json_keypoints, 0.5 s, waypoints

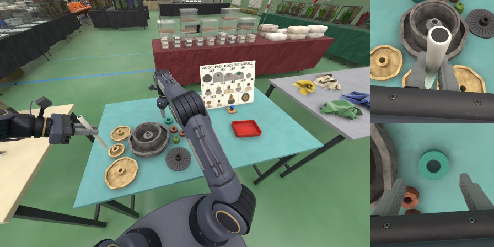R 626 -136 92, 1 0 -100, 72 -70 1, 74. L 477 195 225, 19 -74 -64, -97 -25 0, 15. Base. Head -21 47. Camera 47 -28 606, 63 -25 -73, -37 -93 0
{"right": {"points": [625.5, -135.3, 212.4, 592.6, -103.1, 92.1, 659.7, -168.3, 92.7]}, "left": {"points": [453.7, 283.8, 302.1, 459.8, 190.3, 225.1, 493.5, 199.0, 225.0]}, "base": [0.0, 0.0, 0.000], "head": [-0.375, 0.820]}

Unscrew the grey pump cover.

{"right": {"points": [564.5, -53.0, 239.1, 531.1, -21.8, 119.3, 596.8, -84.2, 119.0]}, "left": {"points": [454.1, 283.5, 302.6, 466.4, 192.2, 225.0, 487.2, 197.5, 225.0]}, "base": [0.1, 0.1, 0.000]}
